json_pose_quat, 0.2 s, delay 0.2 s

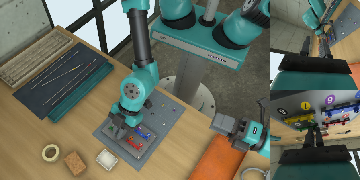R 750 -54 903, 50 -8 -86, 17 99 0, 8. L 636 206 1038, 4 -100 -1, -20 0 -98, 30. Camera 1000 149 1630, -49 -27 -83, -49 87 0
{"right": {"position": [0.750, -0.054, 0.903], "rotation": [0.261, 0.083, 0.962, -0.021], "gripper": 0.008}, "left": {"position": [0.636, 0.206, 1.038], "rotation": [0.057, 0.089, -0.705, 0.701], "gripper": 0.030}}

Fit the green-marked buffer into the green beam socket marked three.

{"right": {"position": [0.750, -0.054, 0.902], "rotation": [0.260, 0.083, 0.962, -0.021], "gripper": 0.020}}
